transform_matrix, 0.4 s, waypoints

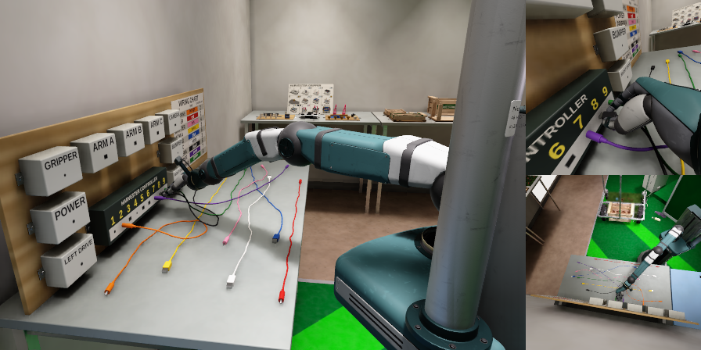R 868 346 72, 37 73 -57, 89 -45 0, 3, tips 15 34 124, 18 59 126, 6 46 63. Base. Camera -287 502 491, 87 -38 -31, -40 -91 -1
matrix: 0.258 0.894 0.365 0.868 0.512 -0.447 0.733 0.346 0.819 -0.002 -0.574 0.072; gripper: 0.003; thumb: 0.015 0.034 0.124; index: 0.018 0.059 0.126; middle: 0.006 0.046 0.063
base: 0.000 0.000 0.000

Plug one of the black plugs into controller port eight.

matrix: 0.254 0.897 0.362 0.869 0.517 -0.442 0.733 0.355 0.818 0.001 -0.576 0.073; gripper: 0.000; thumb: 0.017 0.049 0.119; index: 0.019 0.042 0.120
